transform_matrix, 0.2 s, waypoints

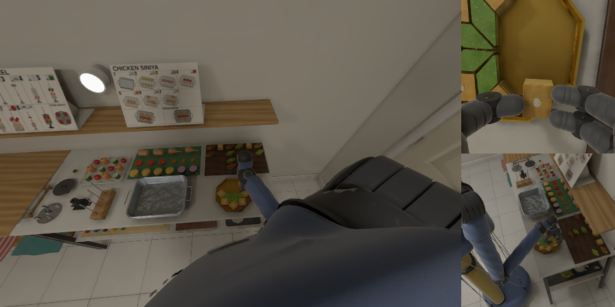R 493 -325 63, 0 0 -100, 88 -48 0, 27, tips 0 -26 159, 15 23 160, -15 23 160. Base. Head -29 52. Camera 119 -42 949, 54 -30 -78, -48 -88 0
matrix: 0.478 0.879 -0.004 0.493 0.879 -0.478 0.002 -0.325 0.000 -0.004 -1.000 0.063; gripper: 0.027; thumb: 0.000 -0.026 0.159; index: 0.015 0.023 0.160; middle: -0.015 0.023 0.160
base: 0.000 0.000 0.000
head: -0.500 0.900

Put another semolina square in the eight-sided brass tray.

matrix: 0.477 0.879 -0.003 0.494 0.879 -0.477 0.002 -0.326 0.000 -0.004 -1.000 0.054; gripper: 0.013; thumb: 0.000 -0.022 0.157; index: 0.015 0.020 0.158; middle: -0.015 0.020 0.158
head: -0.498 0.900
